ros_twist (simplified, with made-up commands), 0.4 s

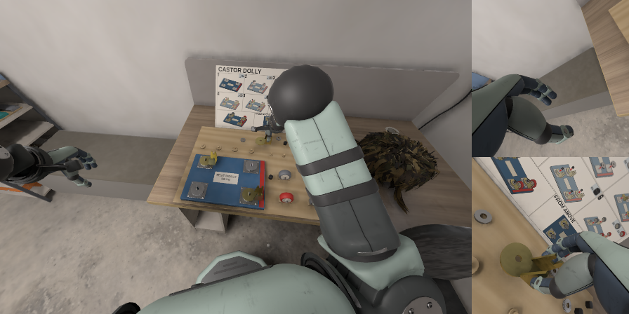R 600 -278 78, 0 -1 -100, 94 -35 0, 29, tips 13 18 105, 20 60 106, 5 60 105, -9 35 49. L 417 303 251, 0 0 -100, -98 -18 0, 45, tips 12 -10 105, 19 -68 105, 5 -68 106, -8 -34 55. Base. Camera 127 -15 594, 60 -14 -79, -22 -97 0

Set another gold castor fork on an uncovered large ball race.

right_twist: {linear: {x: -0.175, y: 0.110, z: 0.037}, angular: {x: 0.00, y: -0.01, z: 0.01}}
right_gripper: {position: 0.014}
right_thumb: {thumb_x: 0.000, thumb_y: 0.000, thumb_z: 0.000}
right_index: {index_x: 0.000, index_y: 0.000, index_z: 0.000}
right_middle: {middle_x: 0.000, middle_y: 0.000, middle_z: 0.000}
right_ring: {ring_x: 0.000, ring_y: 0.002, ring_z: -0.004}
left_twist: {linear: {x: -0.001, y: 0.001, z: 0.000}, angular: {x: 0.00, y: 0.00, z: 0.00}}
left_gripper: {position: 0.045}
left_thumb: {thumb_x: 0.000, thumb_y: 0.000, thumb_z: 0.000}
left_index: {index_x: 0.000, index_y: 0.000, index_z: 0.000}
left_middle: {middle_x: 0.000, middle_y: 0.000, middle_z: 0.000}
left_ring: {ring_x: 0.000, ring_y: 0.000, ring_z: 0.000}
cmd_vel: {linear: {x: 0.000, y: 0.000}, angular: {z: 0.000}}
